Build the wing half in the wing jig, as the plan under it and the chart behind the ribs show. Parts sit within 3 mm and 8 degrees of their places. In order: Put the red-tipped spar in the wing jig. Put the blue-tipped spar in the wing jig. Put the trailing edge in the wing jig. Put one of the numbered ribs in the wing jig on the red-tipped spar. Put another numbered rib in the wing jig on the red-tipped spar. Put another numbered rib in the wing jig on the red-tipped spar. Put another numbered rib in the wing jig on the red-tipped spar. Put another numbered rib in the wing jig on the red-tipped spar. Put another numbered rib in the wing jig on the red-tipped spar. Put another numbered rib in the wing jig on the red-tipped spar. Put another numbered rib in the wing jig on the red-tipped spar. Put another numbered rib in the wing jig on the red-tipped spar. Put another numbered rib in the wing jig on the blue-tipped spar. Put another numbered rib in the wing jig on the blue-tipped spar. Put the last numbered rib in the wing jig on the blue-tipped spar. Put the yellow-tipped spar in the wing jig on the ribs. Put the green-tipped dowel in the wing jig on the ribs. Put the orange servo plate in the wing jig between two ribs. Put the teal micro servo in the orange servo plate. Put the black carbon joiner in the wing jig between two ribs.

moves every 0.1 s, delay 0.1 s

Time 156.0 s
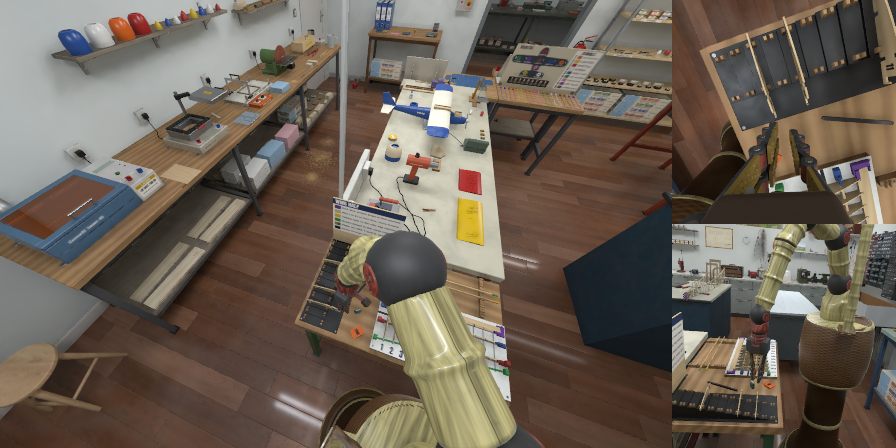C552 R504736331501600500555500583017e519574285

R455503511500486502500
R466508507500489501500
R481509504500494501500
R492508501
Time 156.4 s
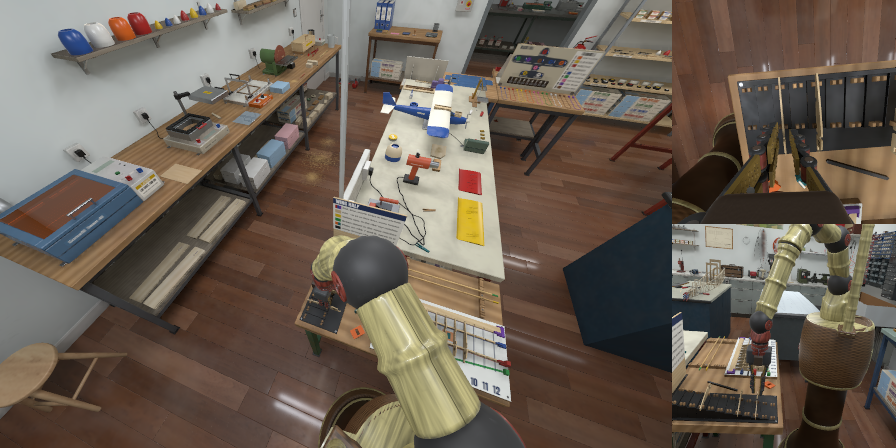C552 R485739336501600499536500593017e508580287

R499504499501499501500
hold
hold
hold
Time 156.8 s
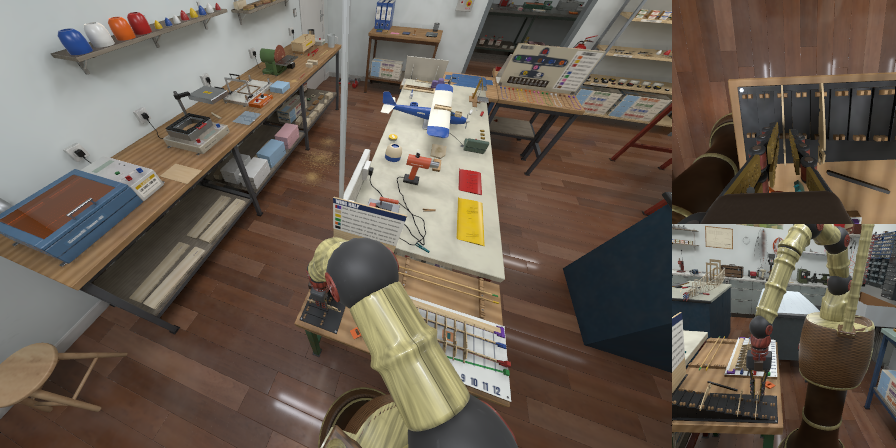C552 R484741336501600500534500594017e507581288

R500502499
R500506499
R501511499
R501513499
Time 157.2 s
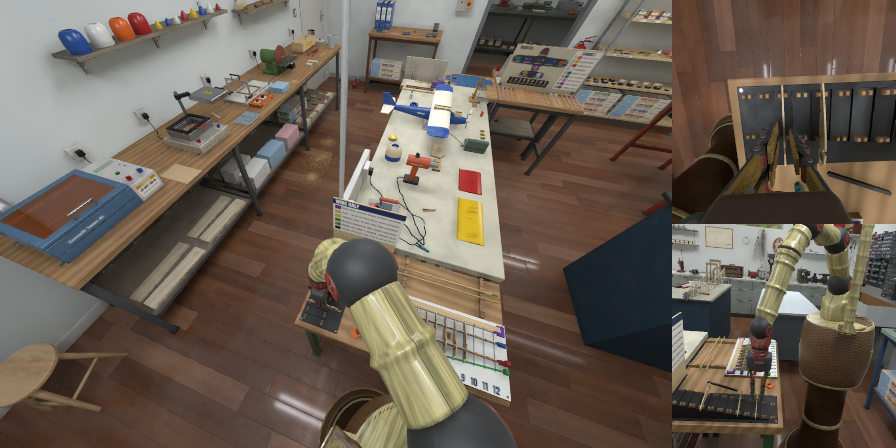C552 R483743336501600499534500594017e507582289

R501511498
R500506498
hold
R500499498
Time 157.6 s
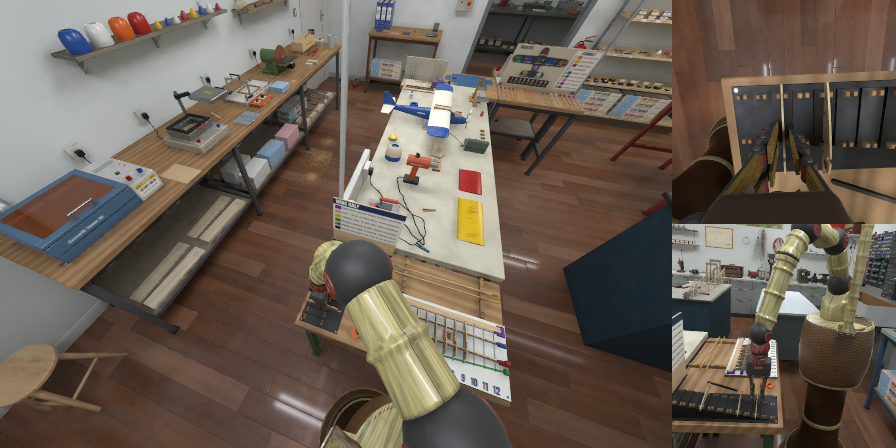C552 R484747336500600500534500594017e506586290

R501499498500501500483
hold
R500498499
hold
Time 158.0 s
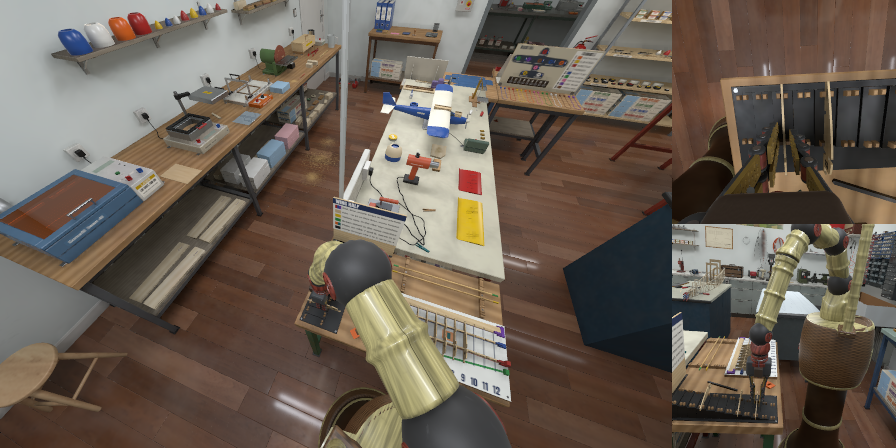C552 R484748336501600499535500594017e506586291

hold
hold
hold
hold
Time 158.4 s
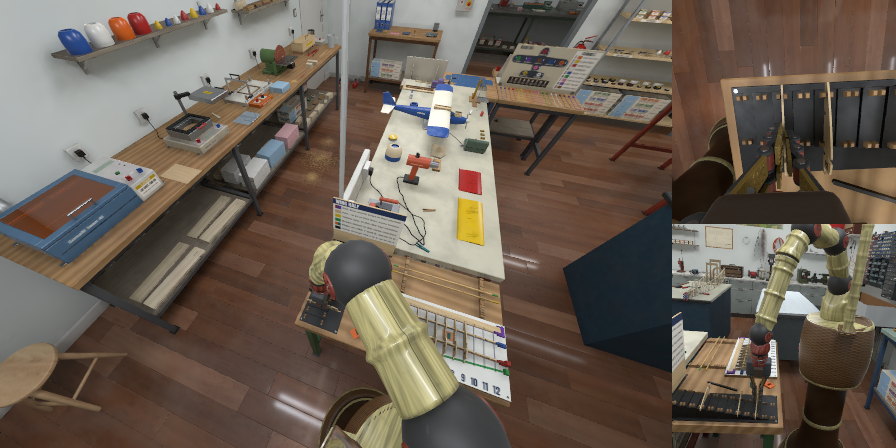C552 R484748336501600499535500594002e506586290

hold
hold
R501493499
R501486499
R501481499
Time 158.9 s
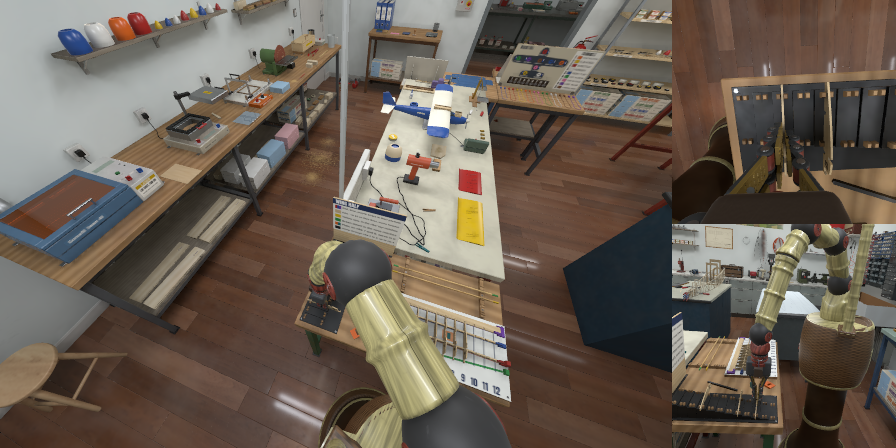C552 R484747336501600499535500594002e506586290

R503480498
R512478495500503500500
R523477493500507500500
R538483489499511501500
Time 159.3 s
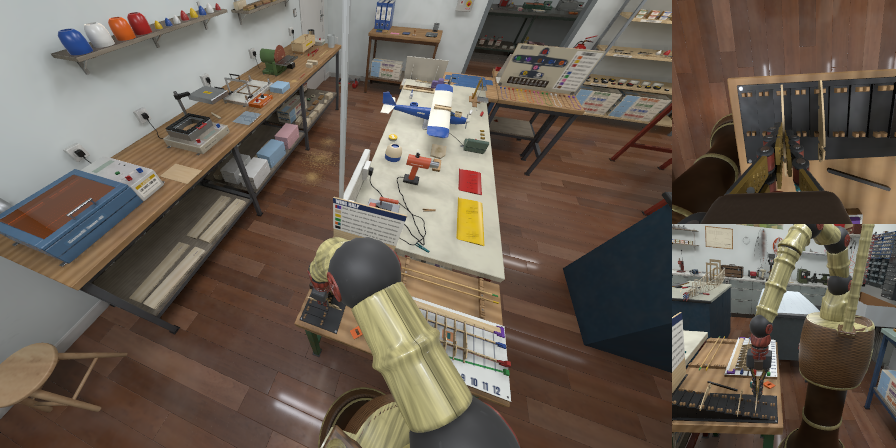C552 R487738335500600500538500593002e511577286

R549492486499515500500
R555498485499517500500
R556499484499517499500
R556499485499517499500
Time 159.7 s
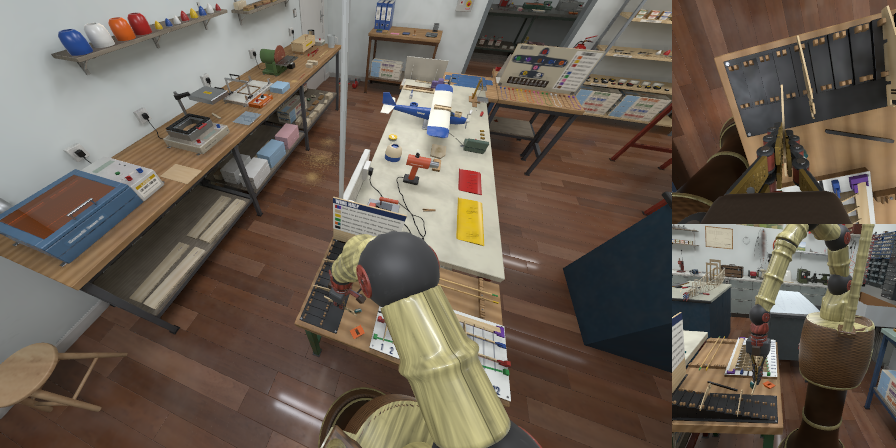C552 R507735330499600499557502582002e523572285

R556499484499517499500
R557499484499517499500
R557499484499516499500
R557499484499517499500
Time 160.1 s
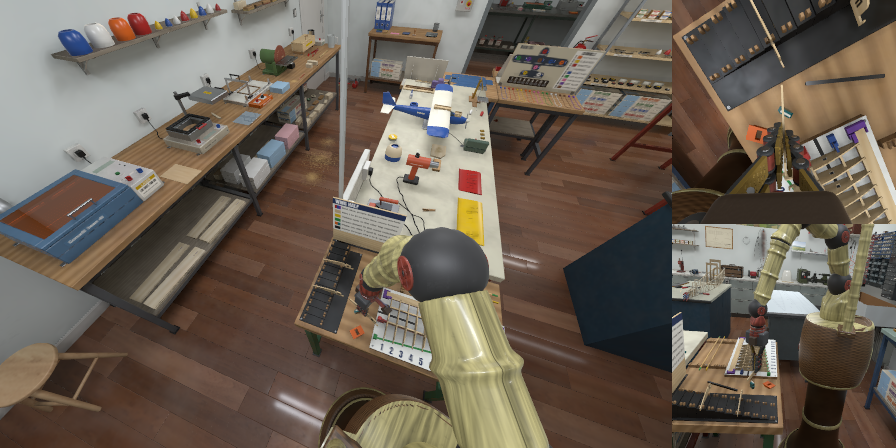C552 R527735325498600498573503568002e534570284

R556499485499517499500
R556499485499517498500
R557499484499517498500
R557499484499517498500
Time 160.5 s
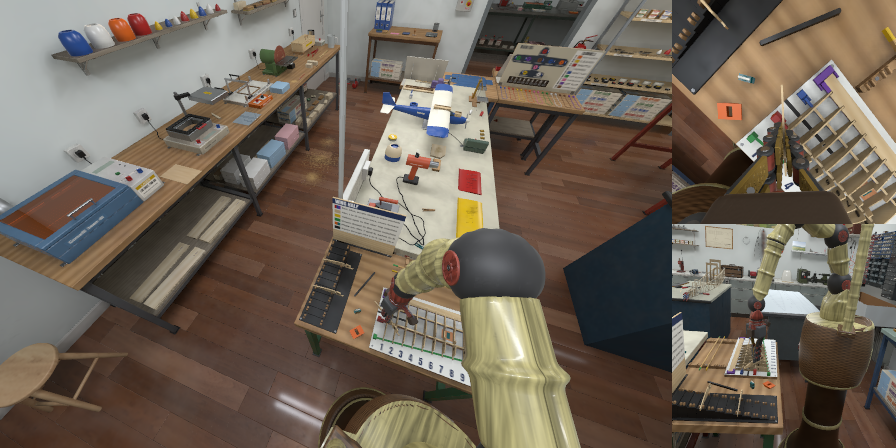C552 R550736319498600497588503548002e549569283

R557499484499517499500
R557499485499517499500
R557499485499517498500
R557499485499517498500
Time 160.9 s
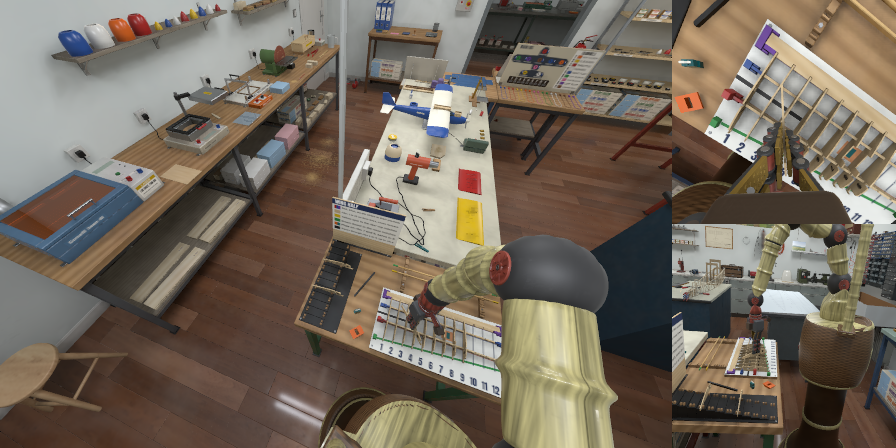C552 R576736312497600496597504522002e568569278

R557499485499517498500
R557499485498517498500
R557499485498517498500
R557498485499516498500
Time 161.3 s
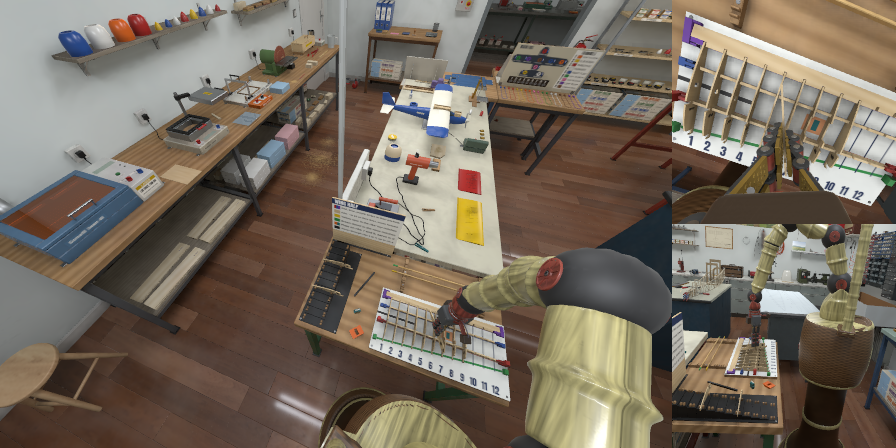C552 R599736306497600495600503498002e582571274

R557499484499516499500
R555500485499516499500
R551502487498515498500
R539508489498512498500
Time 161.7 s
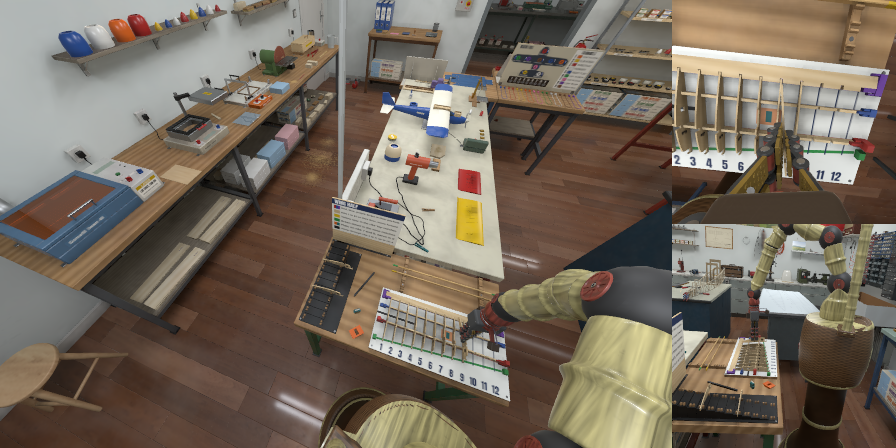C552 R619736301496600495597503477002e592573269

R526513493499508498500
R512513497
R503510499
R499505500
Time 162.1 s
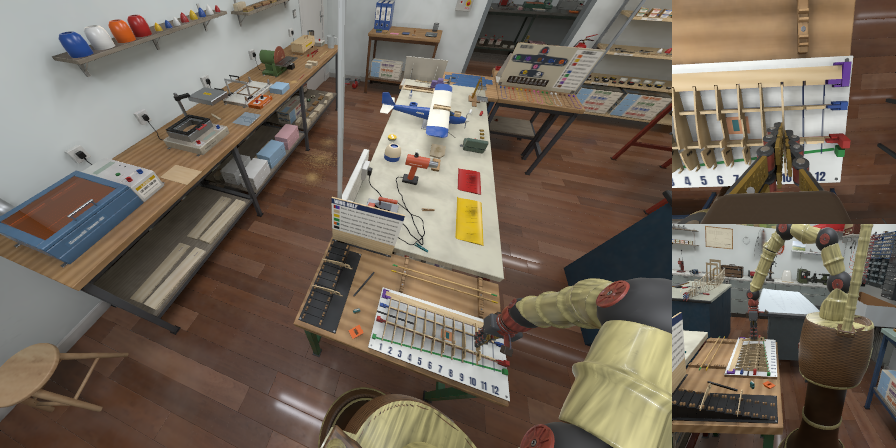C552 R630741298497600494594501465002e599578269

hold
hold
hold
hold
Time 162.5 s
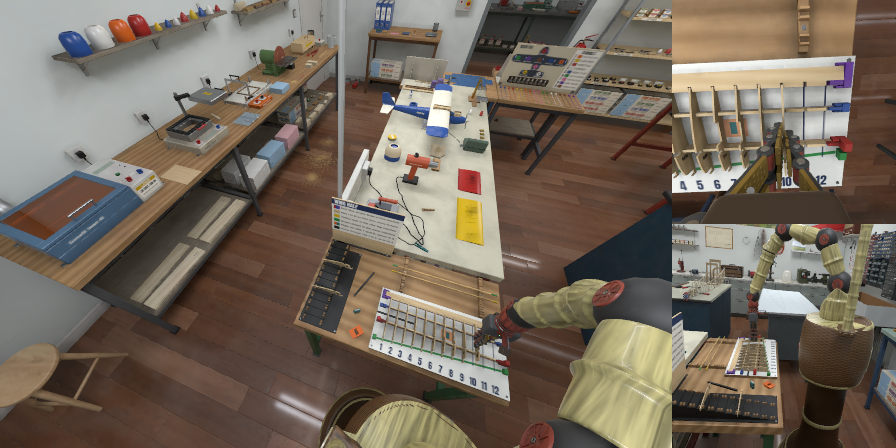C552 R631743298498600494594500465002e600579269

hold
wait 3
R499501500
R499503500
R499504499
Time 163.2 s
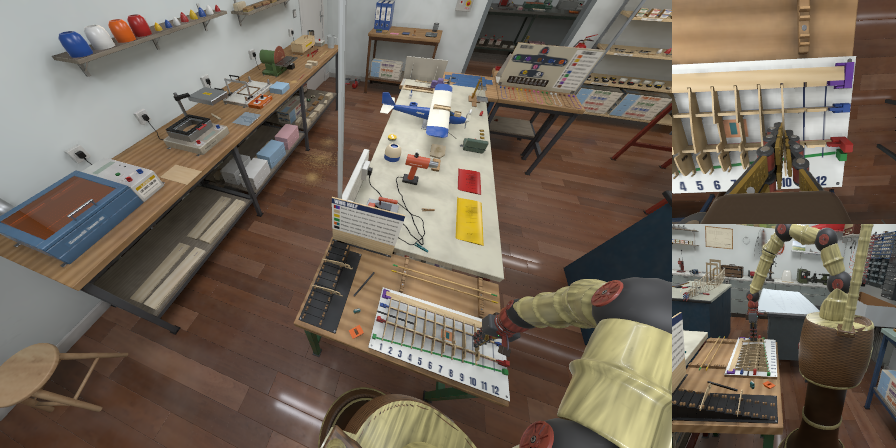C552 R631743298497600494594500465002e600580269

R499504499
R499504500
R500503500
R500503500501500500500
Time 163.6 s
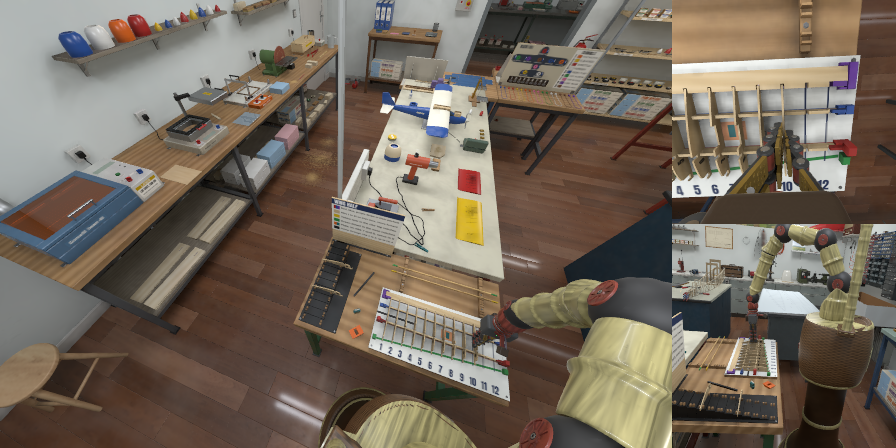C552 R630746298498600494594500465002e600582271

R500504499502500500500
R499505498504500499500
R499504497505500498500
R499502498
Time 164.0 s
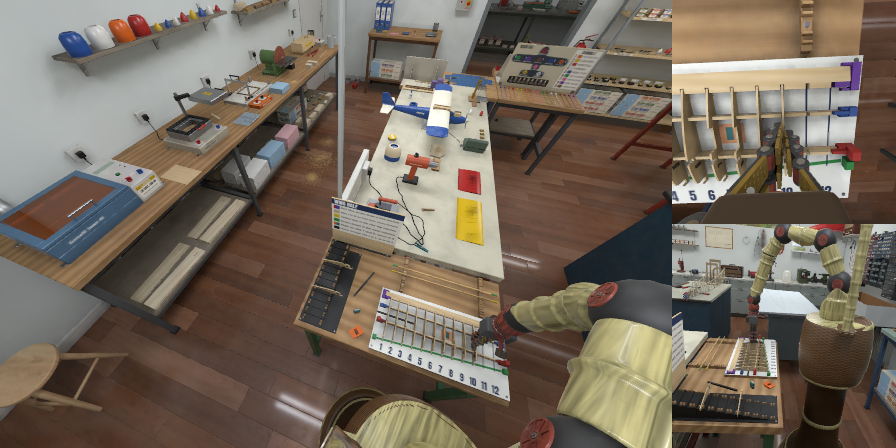C552 R630748298499600499594500465002e601583269

R499500499501500500500
hold
hold
R499500499500500500511
